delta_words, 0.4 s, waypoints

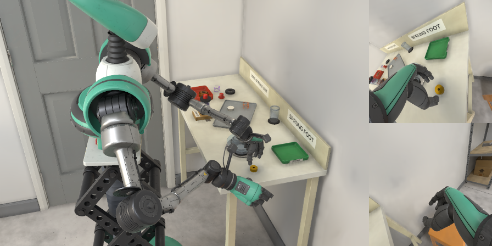R 245 926 1080, 58 64 51, 66 0 -75, 21, tips 16 22 124, 15 72 126, 7 44 74, -10 40 66, -21 39 59. L 248 962 1326, -1 100 -1, -59 -1 -81, 46, tips 15 -16 124, 23 -77 126, 6 -77 125, -10 -40 66, -21 -39 60. Base. Camera 1020, -2 51 86, 100 3 0

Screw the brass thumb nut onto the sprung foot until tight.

R left 1 tipaway 0 open 1t500500500i500500500m500500500r500500499l500500500 L down 8 away 2 close 3t500496500i500502500m500502500r500500500l500500500 B500500500
